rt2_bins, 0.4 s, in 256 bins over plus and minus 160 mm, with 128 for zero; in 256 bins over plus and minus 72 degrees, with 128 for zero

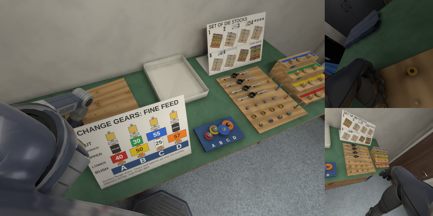R 432 -400 451, 0 0 -100, 100 0 0, 96, tips 15 -12 123, 21 106 124, 4 106 125, -13 107 122, -28 104 102. L 238 556 16, 0 0 -100, 90 -43 0, 8, tips 18 -30 107, 18 -61 107, 6 -44 71, -10 -40 63, -21 -39 57. Base. Head 24 56. Camera 98 29 739, 52 23 -83, 40 -92 0

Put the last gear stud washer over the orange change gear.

0 128 128 128 128 128 128 0 128 128 128 128 128 128 128 128 128 128 128 128 128 128 128 145 116 165 128 128 120 255 128 128 128 129 129 128 128 128 125 128 128 125 128 128 126 128 128 128 128 128
